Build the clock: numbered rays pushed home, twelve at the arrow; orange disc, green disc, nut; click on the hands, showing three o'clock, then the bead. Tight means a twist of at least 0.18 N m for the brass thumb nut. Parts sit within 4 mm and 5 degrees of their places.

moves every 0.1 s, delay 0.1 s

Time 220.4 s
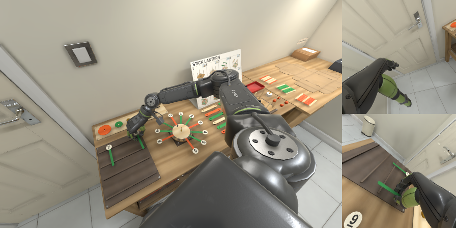C548 R460636337495600497418494444005t515536624i523556625m506556625r490542557l478541551e552565349 L360563206500600500566501425096t515512623i521394624m504394625r487393622l472396602e405568143 E459548

R523497492501465500500t502523491r499501499e496503500
R527499489500458500500e489503501
R530499488499455500500i498488495
R532499488500453500500
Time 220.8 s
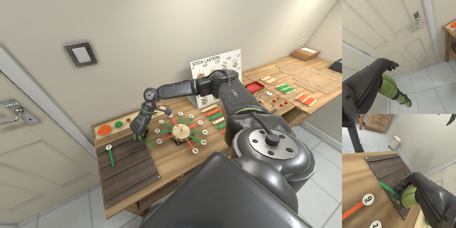C548 R470635333496600496459495409005t515537624i523556625m506556625r490542556l478542551e549566349 L360563206500600500566500425096t515512623i521394624m504394625r487393622l472396602e405568143 E459548

R532500488500453500500t502521492r500501500
R532500487499452500500e483497502
R531500487499452500500t502520493i499489496m500491496
R531499488499452501500
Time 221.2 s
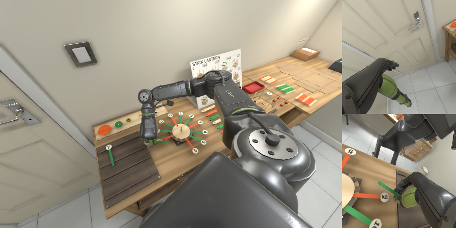C548 R484635328499600494529494404005t515536624i523556625m506556625r490543556l478542551e543565349 L360563206499600500566501425096t515512623i521394624m504394625r487393622l472396602e405568143 E459548

R531499488499453501500t502519493i499490496
R530500489498455501500t501518494i498491497m499492496e495495501
R526501490498461501500t501515495i498493497m499494497
R520502492499470501500t501513495i498494497
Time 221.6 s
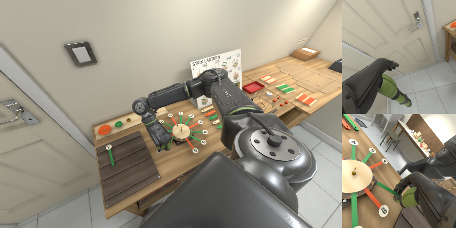C548 R497635323501600492583494444005t515536624i524556625m507556625r490543556l478542551e542564350 L360563206499600500566501425096t515512623i521394624m504394625r487393622l472396602e405568143 E459548

R514504494499480501500t501511496i499495498m499495498
R509504497499489501500
R505503499500496500500t502515495i498493498m499493497
Rt502520492i497490496m499490495
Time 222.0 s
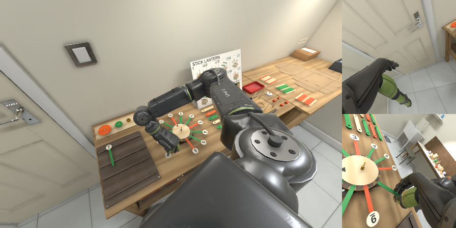C548 R502637321502600491595495468006t515536624i524556625m506556625r490543556l478542551e542565349 L360563206500600500566501425096t515512623i521394624m504394625r487393622l472396602e405568143 E459548

R501500500500500500500
Ri498489496
Rt502521492m499490495
Rt503522492i498488496m499489495
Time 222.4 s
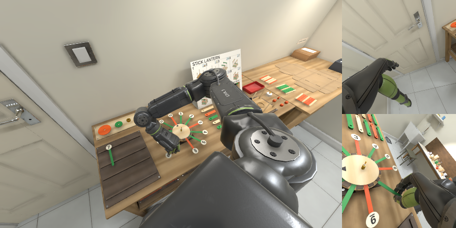C548 R502637321503600491595495468005t515536624i523556625m506556625r490543556l478542551e542565349 L360563206500600500566501425096t515512623i521394624m504394625r487393622l472396602e405568143 E459548

Ri498488495
Rt502520492i498489495m499490495
Rt501517493i499491496m500492496
R501500500t501514495i499493497m500494497
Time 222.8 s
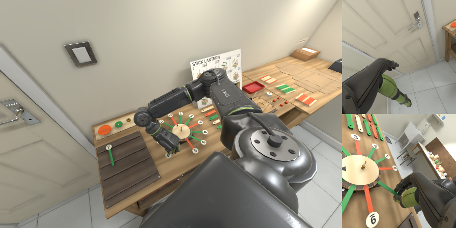C548 R502637321503600491595495468005t516536624i523556625m506555625r490543556l478542551e542565349 L360563206500600500566501425096t515512623i521394624m504394625r487393622l472396602e405568143 E459548

R501501500
R502504500500499500500t501517494i499491497m499493496
R503507501t501518494i498491497m499492496
R502508501500499500500i498490497m499491496
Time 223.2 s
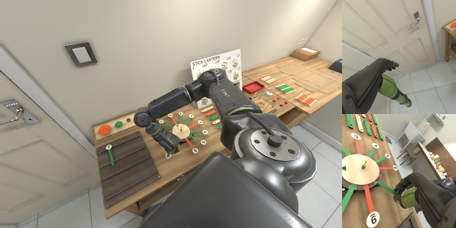C548 R502639321503600491595495469005t516536624i524556625m506556625r490543556l478542551e542566349 L360563206500600500566501425096t515512623i521394624m504394625r487393622l472396602e405568143 E459548

R502506501t502519493
R502504501t502518493m500492496
R503501503t501516495i498492497m500493497
R504500505501500500500t501514495i499493497m500494497
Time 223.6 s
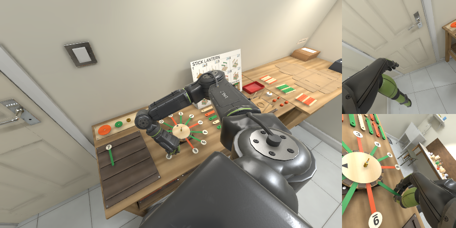C548 R502641322503600491595494470005t516536624i524556626m506556625r490543556l478542551e541567349 L360563206500600500566501425096t515512623i521394624m504394625r487393622l472396602e405568143 E459548

R505499507t501512496i499494497m500495497
R505499506t501511497i499495498m500496498
R503500504t501510497m499495498
R502500503t502514495i498493497m499493497
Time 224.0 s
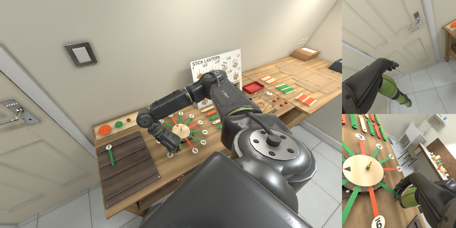C548 R503641324503600492595495470006t515536624i524556625m506556625r490543556l478542551e543567349 L360563206500600500566501425096t515512623i521394624m504394625r487393622l472396602e405568143 E459548

R502500502501500500500t503515495
Rt503514495
Rt504516494i499492497m500492496
Rt504518494i499491497
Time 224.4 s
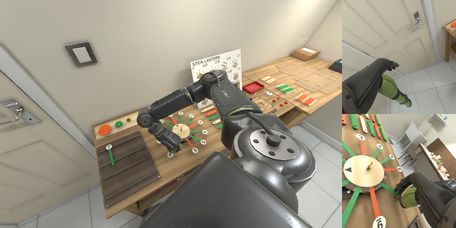C548 R504641325503600492595495470005t514536624i524556625m506556625r490543556l478542551e543567349 L360563206500600500566501425096t515512623i521394624m504394625r487393622l472396602e405568143 E459548

Rt504520493i498490497m499491496
Rt504520492i498490496m499490495
Rt502510497i499495498m500495498
Rt500499500i500500499m501500500
Rt500498500i500502500m500502500
Rt500496500i500504500m500504500
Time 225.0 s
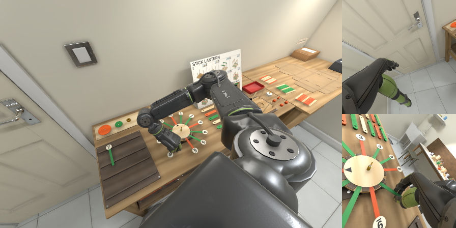C548 R504641325503600492595495470008t514534624i524556625m507556625r490543556l478542551e543567349 L360563206499600500566501425096t515512623i521394624m504394625r487393622l472396602e405568143 E459548

Rt501492500i500510500m500511500r500499502l500499501
Rr500500504l500500503
Rt501495500m500506500r500499504l500499504
Rt500499500r500497504
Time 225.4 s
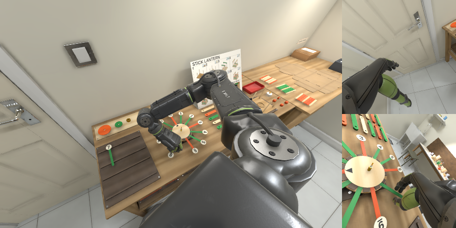C548 R504641325503600493595495469025t515527624i524566625m507567625r490543559l478541554e543567349 L360563206500600500566501425096t515512623i521394624m504394625r487393622l472396602e405568143 E459548

Rr500497504l501498505
Rr500499504l501498503
R501499500r500501503l501499503
R501499500500499500500r500500502
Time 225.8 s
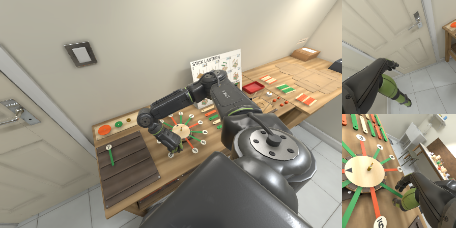C548 R504641325503600493595495469026t515527624i524567625m507567625r490540564l478539558e543567349 L360563206500600500566501425096t515512623i521394624m504394625r487393622l472396602e405568143 E459548

Rr500500502l500500501
R500499499
R500497499500499501500
R501494500
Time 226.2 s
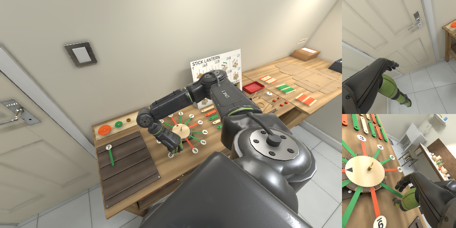C548 R503641325503600493595495470026t515527624i524567625m507567625r490540566l478539559e543566349 L360563206500600500566501425096t515512623i521394624m504394625r487393622l472396602e405568143 E459548

R501491499500500500500
R499491495501501499500
R493493487501503499500
R486496478502506499500e481500500
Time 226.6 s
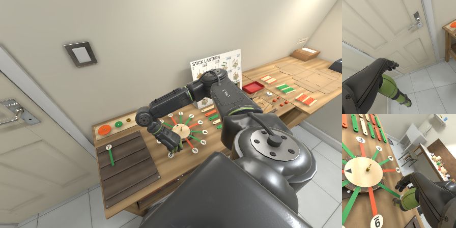C548 R502638323504600493595495470026t515527624i524567625m507567625r490540566l478539559e541566349 L360563206499600500566501425096t515512623i521394624m504394625r487393622l472396602e405568143 E459548

R482499472503507499500t501505499i500499500m500498499
R482500472504507499500t502519495i499492498m499491497r500500498l501500499
R487503478503506499500t501507499i500498500m500497499r500500499l501500500
R493508488t502519493i499491497m499491496r500500498l501500499
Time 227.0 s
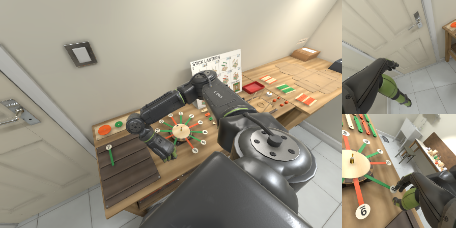C548 R494638311505600498591495460008t516539622i523562624m506561623r490540565l479539559e531568348 L360563206500600500566500425096t515512623i521394624m504394625r487393622l472396602e406568143 E459548

R499511496t500498501i500500501m500500501r500500501l500500501
R501509499t501511496i499493498m500494498r500500499l500501499
R501505500t498486504i501504502m501505503r500500501l500500501
R501502500r500500501
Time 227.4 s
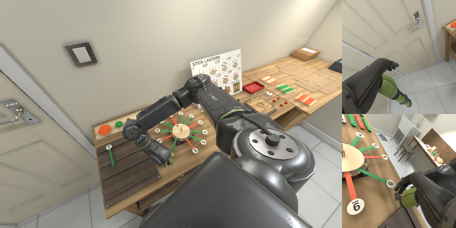C548 R493642310505600498591495459000t517544620i523558623m506558623r490540565l479539558e529571347 L360563206499600500566501425096t515512623i521394624m504394625r487393622l472396602e405568143 E459548

hold
Rt500494502m500502501
Rt500498501
hold
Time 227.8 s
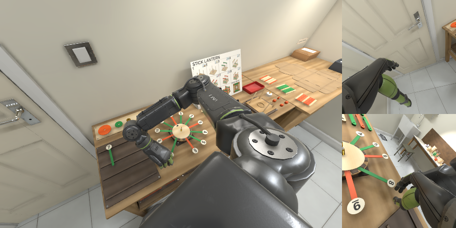C548 R493642310505600498591495459018t515530625i524563625m507563625r490540566l479539559e529571347 L360563206500600500566501425096t515512623i521394624m504394625r487393622l472396602e405568143 E459548

hold
R503498500
R504497501
R504496502
R504496502500499500500
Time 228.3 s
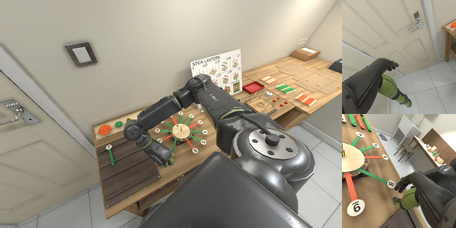C548 R495641310505600498591495459018t515530625i524563625m507563625r490540566l479539559e531570348 L360563206500600500566501425096t515512623i521394624m504394625r487393622l472396602e405568143 E459548

R504498503
R503499504
R502500503
R502500503
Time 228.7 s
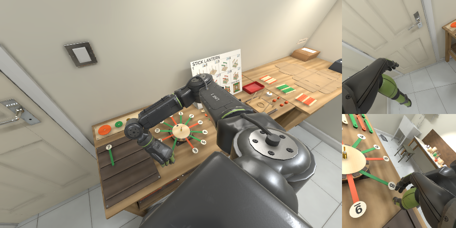C548 R495641311505600498591495460018t515530625i523563625m507563625r490540566l479539559e531570348 L360563206500600500566501425096t515512623i521394624m504394625r487393622l472396602e406568143 E459548

R501500504500501500500
R499500504
R496501505500503501500
R494502507500504501500i501501500
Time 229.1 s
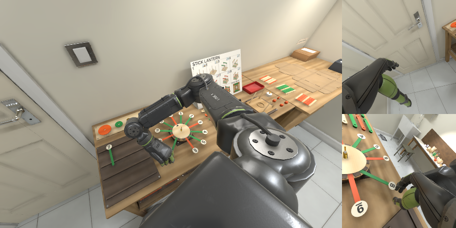C548 R494641312505600497590495457018t515530625i523563625m507563625r490540566l479539559e532570348 L361563206500600500566501425096t515512623i521394624m504394625r487393622l472396602e405568143 E459548

R493502508501505500500
R492502508501505500500
R492502507500504500500
R494501505500503500500
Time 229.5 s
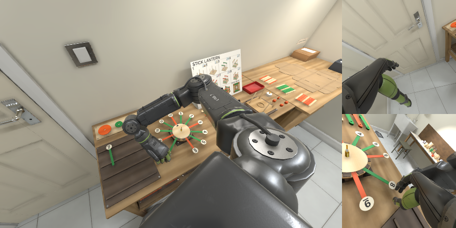C548 R490642315504600497587495451019t515530625i523564625m507563625r490540566l479539559e530570348 L361563206499600500566501425096t515512623i521394624m504394625r487393622l472396602e406568143 E459548

R497501504500502500500
hold
Ri501500501
hold
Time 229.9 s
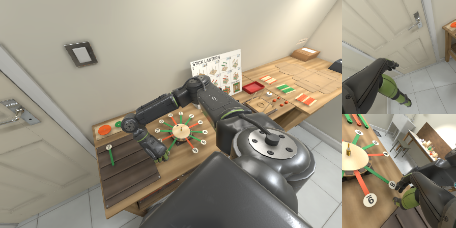C548 R489642315505600497586494449019t515530625i524564626m507563625r490540566l479539559e529571347 L361563206499600500566501425096t515512623i521394624m504394625r487393622l472396602e406568143 E459548

hold
Ri500499500
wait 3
R502500502i500500499
R503500503
R504500505
R505499507i501502500
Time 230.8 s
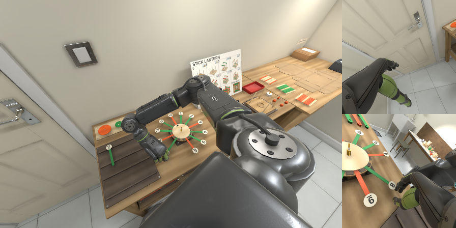C548 R489642316504600497586494449018t515530625i523562625m507563625r490540566l479539559e530571348 L361563206500600500566501425096t515512623i521394624m504394625r487393622l472396602e406568143 E459548

R507499509
R508500510501500500500
R507500509i502502501
R506500508i502502501
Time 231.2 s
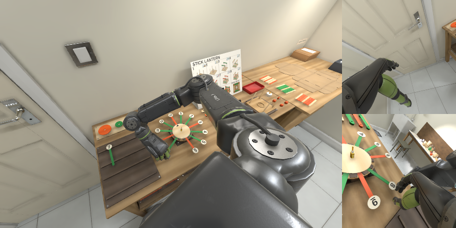C548 R491642319504600497586495449018t515530625i523563625m507563625r490540566l479539559e532570348 L361563206500600500566501425096t515512623i521394624m504394625r487393622l472396602e406568143 E459548

R505500507i502502501
R505500505
R504500505
Ri502503501
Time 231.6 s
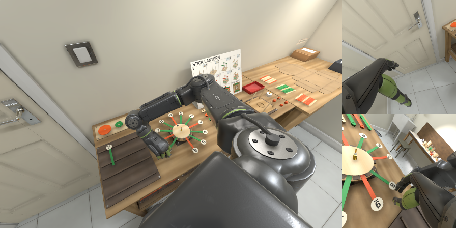C548 R492642320504600497586495449018t515530625i523563625m507563625r490540566l479539559e533570349 L361563206500600500566501425096t515512623i521394624m504394625r487393622l472396602e406568143 E459548

hold
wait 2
R503500502
R501500500
R500500498e495498500
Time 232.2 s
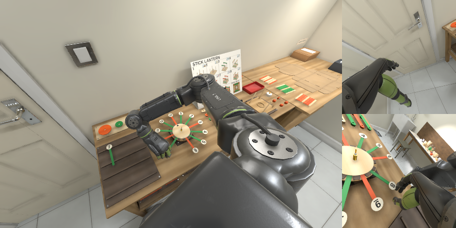C548 R491642319504600497586495449019t515530625i524563626m507563625r490540566l479539559e533570348 L361563207499600500566501425096t515512623i521394624m504394625r487393622l472396602e406568143 E459548

R499500497e494497500
R500497498500500500500
R501493499i500501500
R501487499
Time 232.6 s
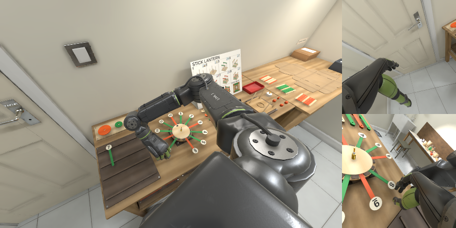C548 R491642318505600497586495449020t515530625i525565626m507563625r490540566l479539559e532569348 L360563206499600500566501425096t515512623i521394624m504394625r487393622l472396602e406568143 E459548

R500483500500501500500i499499500
R497485501500504500500i499498500
R493491501501508500500
R483496501501517500500
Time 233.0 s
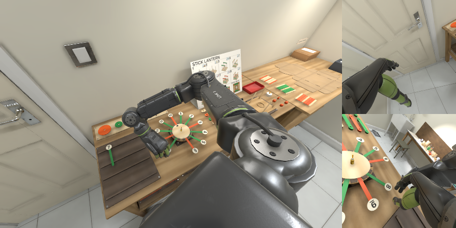C548 R489636318504600497583495445019t515530625i524564626m507563625r490540566l479539559e532567349 L360563206500600500566501425096t515512623i521394624m504394625r487393622l472396602e405568143 E459548

R473498501501526501500
R464499501501534501500
R458500501501540501500e492503498
R454500501501544501500e493503498
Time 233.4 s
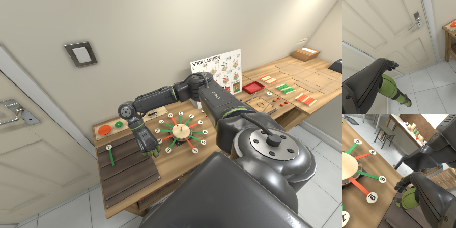C548 R476635318503600497553496415019t515530625i524563626m507563625r490540566l479539559e528569348 L360563206500600500566501425096t515512623i521394624m504394625r487393622l472396602e406568143 E459548

R453499502501545502500e496503499
R453499502501546502500
R454498502501545502500
R453498502500545502500
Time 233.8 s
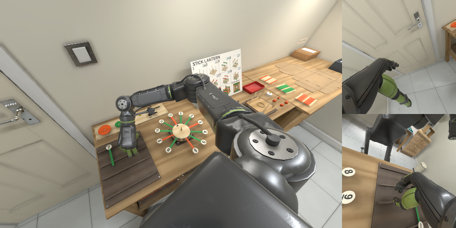C548 R452635319500600498479498402019t515530625i524563626m507563625r490540566l479539559e527570347 L361563206499600500566501425096t515512623i521394624m504394625r487393622l472396602e405568143 E459548

R454499502500544502500e495499499
R456500502500542502500e492493500
R460500501499538503500
R470503500499530502500
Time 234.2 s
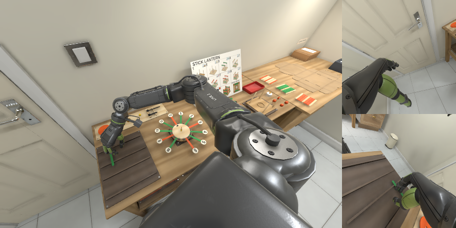C548 R435635320497600497430496429019t515530625i524563626m507563625r490540566l479539559e523569346 L361563206499600500566501425096t515512623i521394624m504394625r487393622l472396602e406568143 E459548

R479506500500521502500
R489507500500512502500
R496505500500505501500
hold
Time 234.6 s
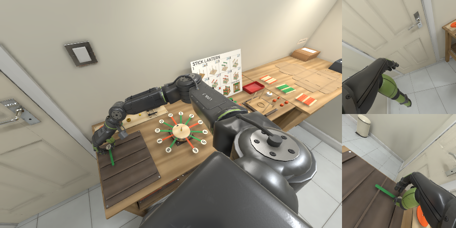C548 R426638320495600497413494451019t515530625i524563626m507563625r490540566l479539559e520569346 L361563206500600500566501425096t515512623i521394624m504394625r487393622l472396602e406568143 E459548

hold
hold
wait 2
R502500500
R502502500
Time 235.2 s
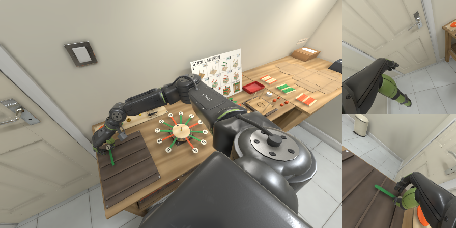C548 R426638320495600497413494451019t515530625i524563626m507563625r490540566l479539559e520569346 L361563206499600500566501425096t515512623i521394624m504394625r487393622l472396602e406568143 E459548

R502507500
R501511500
R501513500
R501512500
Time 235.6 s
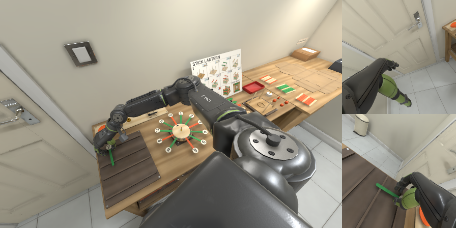C548 R426642320495600497413494451019t515530625i524563626m507563625r490540566l479539559e519572345 L361563206499600500566501425096t515512623i521394624m504394625r487393622l472396602e406568143 E459548

R501509500
R501504500
Rt499505500i500493500m500495500
hold
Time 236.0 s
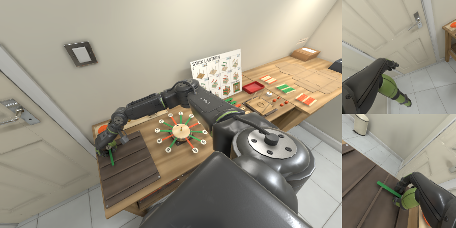C548 R426645320494600497413494451019t515530624i524563626m507563625r490540566l479539559e519573345 L361563206499600500566501425096t515512623i521394624m504394625r487393622l472396602e405568143 E459548

Rt500505500m500495500
Rt499507499i499497499m500496500
Rt500513496i499494498m499495498r500500499l500500499
Rt502525490i498488495m499490494r500500497l500500498
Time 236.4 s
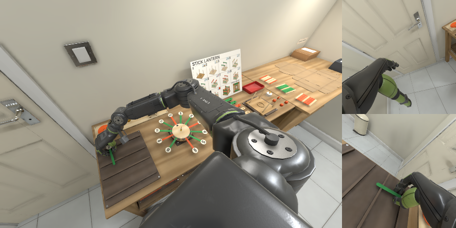C548 R426644320495600498413494451009t515533625i524556626m507557626r490540566l479539559e519573344 L360563206499600500566501425096t515512623i521394624m504394625r487393622l472396602e405568143 E459548

Rt503528488i497485494m499488493l501500497
Rt503528488i496484494m499487494r500500497
Rt504531485i495482492m499486492r500500497l501501497
Rt504530486i496483492m499486493r500500497
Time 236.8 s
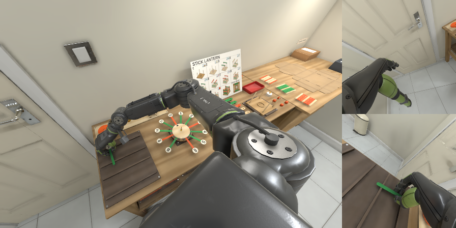C548 R426645320495600498413494451004t515536624i522555626m505555624r490540562l479539556e519573344 L360563206499600500566501425096t515512623i521394624m504394625r487393622l472396602e405568143 E459548

Rt503527488i499484493m500489494r500500497l500501498
Rt502525490i501484493m500491496r500500497l500500498
Rt502523491i499487494m501492496l500500498
R502501499t501519493i497489496m500493497r500501498l500501498
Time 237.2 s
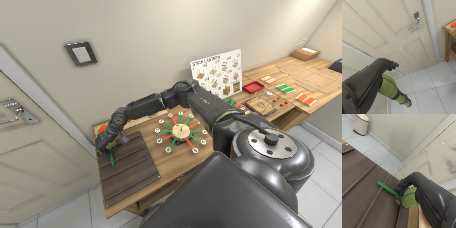C548 R426645320495600497413494451005t515536624i524555626m505555624r490540559l479540553e519573344 L360563206499600500566501425096t515512623i521394624m504394625r487393622l472396602e405568143 E459548

R502498499t501516494i498491496m500495497r500501498l500501498
R502491500t501514495i498492497m500495498e499492502
R503480500t501513496r500501499l500501499
R506475500501497500500t501516495i498490496m500493497
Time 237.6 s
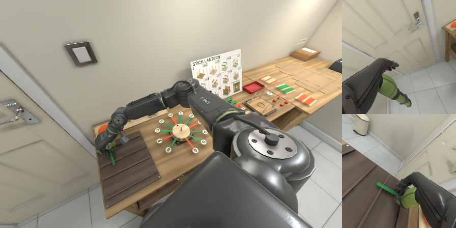C548 R426642320495600497413494451005t515536624i523555625m506556625r490541557l478541551e520570345 L361563206500600500566500425096t515512623i521394624m504394625r487393622l472396602e406568143 E459548

R512479500501491500500t502519494i498488496m499491496r499502499
R522486500500482500500t502519493
R534494500500471499500t502518493i498489496m499492496
R544498499501462499500t502516494i498491496m500494497
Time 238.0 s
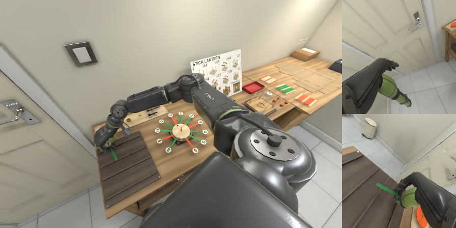C548 R433635320495600498425495434005t514535624i524554626m506556625r490543556l478542551e525570347 L361563206500600500566501425096t515512623i521394624m504394625r487393622l472396602e406568143 E459548

R551499498501456499500t502513496i498492497m500495498e510503501
R555500498500452499500t502512496i498493497e507497502
R555499498499451499500e504498501
R556499499499450499500t502511497m500495498e504498501
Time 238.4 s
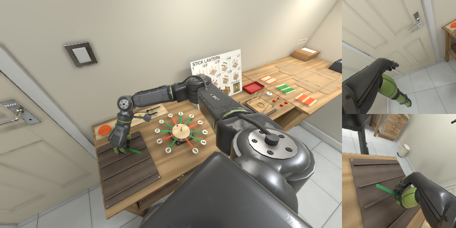C548 R455635319498600497482497402006t514535624i524554625m506556625r490543556l478542551e530570347 L361563206500600500566500425096t515512623i521394624m504394625r487393622l472396602e406568143 E459548

R556500499499451499500t502512497e504495502
R556500498499451499500t502514496e506495502
R557499498499451499500e508494502
R556499499499451499500t502512496e511491503
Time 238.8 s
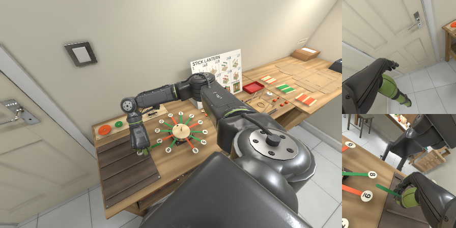C548 R479635319500600495553496415006t515535625i524554625m507556625r490543556l478542551e534567349 L361563206500600500566500425096t515512623i521394624m504394625r487393622l472396602e406568143 E459548

R557500499498450499500t502511497i498494498m499496498
R556500499497451500500t502510497
R553500499497453500500t502509497m499497498e519489502
R548501499498458500500i499494498e515484502
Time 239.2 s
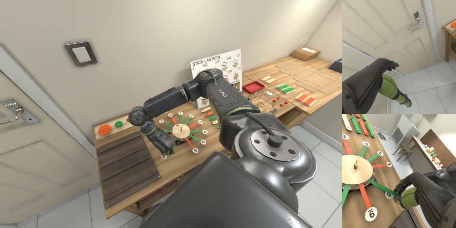C548 R506635319504600494598495482006t515534625i523554626m506556625r490543556l478542551e542564350 L360563206500600500566501425096t515512623i521394624m504394625r487393622l472396602e405568143 E459548

R538502499498468500500m500497499e514489501
R526504499498478500500t502513496i499492497m500495498
R514504499499488500500t503518494i498490496m500493497
R506503500500495500500
